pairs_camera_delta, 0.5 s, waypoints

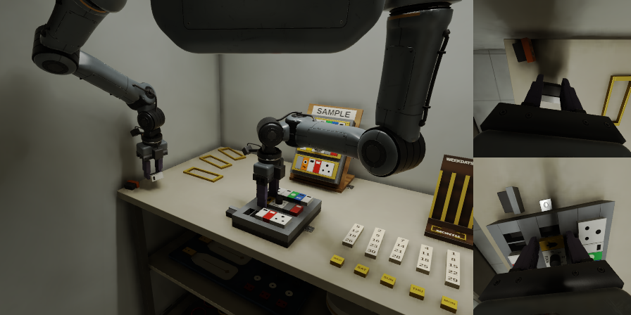R 93 123 934, 1 93 36, 58 -30 76, 55. L -301 56 1123, -10 88 47, 72 -26 64, 35. Base. Camera 500, -1 -94 -35

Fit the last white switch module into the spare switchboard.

R: position x=-1 y=-1 z=-2 rotation rx=-0.1 ry=+0.0 rz=+0.0 grip=-1 | L: position x=+148 y=-15 z=-34 rotation rx=-10.7 ry=-1.3 rz=-29.6 grip=-9 | base forward=+0 left=+0 turn_left=+0.0
